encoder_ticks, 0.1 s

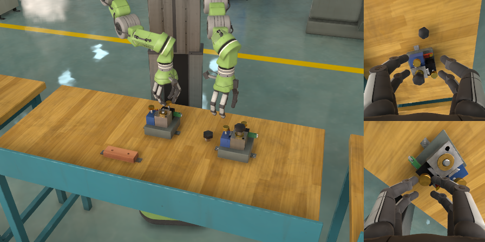R joints -38 -44 79 66 136 126 -129, 329 -2 117, 0 0 -100, 55 -84 0, 25, tips 18 -20 147, 18 22 146, -18 21 147, -18 -21 146. L joints 5 -25 86 46 50 -134 16, 476 232 175, 0 0 -100, -88 48 0, 64, tips 19 40 147, 18 -40 147, -18 -40 147, -18 40 147. Torso joints 847. Base. Camera 1732 171 991, -82 -7 -57, -7 100 -2
1615,1544,2948,2801,3593,3479,575,25,18,-20,147,18,22,146,-18,21,147,-18,-21,146,2105,1759,3021,2566,2611,528,2227,64,19,40,147,18,-40,147,-18,-40,147,-18,40,147,847,0,0,2048

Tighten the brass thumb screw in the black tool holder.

1614,1545,2947,2802,3591,3483,585,6,18,-15,147,18,12,146,-18,16,147,-18,-16,146,2105,1759,3021,2566,2611,528,2227,64,19,40,147,18,-40,147,-18,-40,147,-18,40,147,848,0,0,2048
